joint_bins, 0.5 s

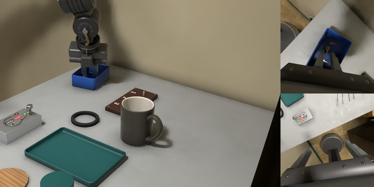R joints 145 -8 -132 101 -30 46 -157, 457 6 1039, 0 0 -100, 0 -100 0, 110. L joints 112 37 -140 93 -74 16 88, 487 454 832, -23 25 -94, 75 66 0, 20. Torso joints 641. Camera 1312 -253 1304, -59 68 -44, 73 68 6

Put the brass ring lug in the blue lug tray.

128 128 128 128 128 128 128 255 158 127 126 134 110 147 120 47 128
